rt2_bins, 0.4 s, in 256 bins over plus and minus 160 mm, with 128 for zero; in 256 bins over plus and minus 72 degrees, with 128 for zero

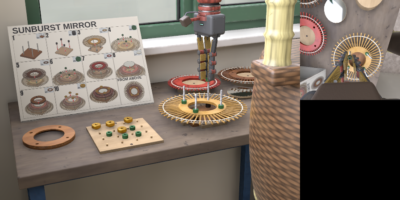R 497 103 120, 0 0 -100, -97 -25 0, 14. Camera -647 569 474, 92 -23 -33, -25 -97 -3

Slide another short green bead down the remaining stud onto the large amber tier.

0 128 128 125 128 128 128 237
